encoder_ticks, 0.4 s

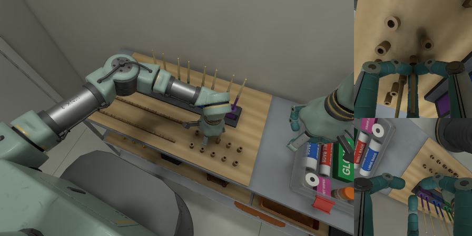R joints 108 59 -90 102 -124 129 81, 460 -348 1091, 0 1 -100, -13 99 1, 29, tips 0 -23 132, 20 11 132, -19 11 132. L joints 84 -7 -103 74 -119 90 118, 470 -122 845, 0 -1 -100, 46 89 -1, 4, tips 0 10 131, 9 -5 131, -9 -5 131. Torso joints 371. Base. Camera 161 -168 1565, 40 24 -89, 45 -89 -4
3274,2722,1029,3213,636,3518,2968,29,0,-23,132,20,11,132,-19,11,132,3005,1969,872,2886,693,3076,3387,4,0,10,131,9,-5,131,-9,-5,131,371,0,0,2048

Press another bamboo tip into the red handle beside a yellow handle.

3274,2721,1029,3213,636,3518,2967,29,0,-23,132,19,12,132,-19,11,132,3016,1971,877,2894,698,3084,3386,0,0,6,129,4,-3,128,-3,-2,128,371,0,0,2048
